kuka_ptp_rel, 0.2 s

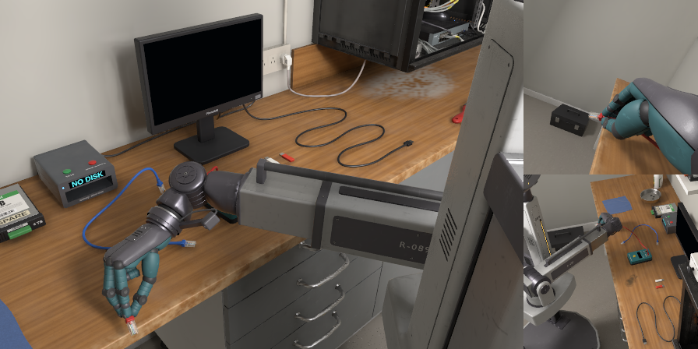R joints -78 91 110 63 -75 -58, -16 651 55, -54 3 -84, -60 69 41, 0, tips 17 42 122, 23 56 121, 7 56 124, -8 29 66, -17 31 59. Torso joints 460. Camera -504 400 636, 84 7 -54, 8 -100 0

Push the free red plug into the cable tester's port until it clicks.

PTP_REL {A1 -0.05, A2 1.82, A3 -9.7, A4 -2.11, A5 1.38, A6 1.13}
GRIP(0.1)
SET_thumb({thumb_x 0.8, thumb_y 2.9, thumb_z -1.7})
SET_index({index_x 0.2, index_y -1.8, index_z 0.0})
SET_middle({middle_x -0.7, middle_y -1.4, middle_z -1.1})
SET_little({little_x -0.7, little_y -0.1, little_z 1.4})
